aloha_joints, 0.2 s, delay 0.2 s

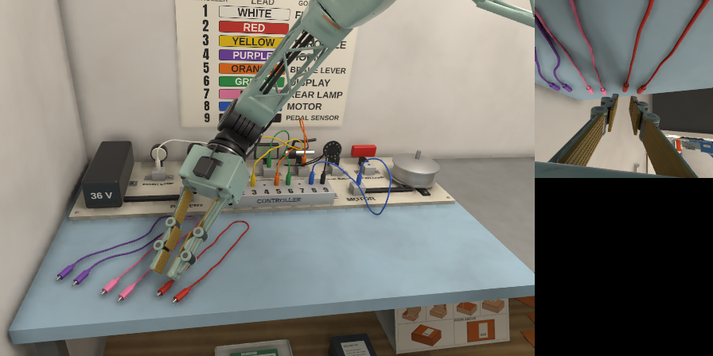R joints -46 71 72 61 68 39, 458 836 905, -68 46 -57, -56 -83 0, 27. Torso joints 252. Base. Camera -120 771 1414, 86 -17 -49, -16 -99 6
[-0.803, 1.240, 1.261, 1.058, 1.186, 0.688, 0.15, 0.252, 0.000, 0.000, 0.000]

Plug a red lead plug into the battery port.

[-0.802, 1.267, 1.267, 1.087, 1.157, 0.665, 0.15, 0.252, 0.000, 0.000, 0.000]
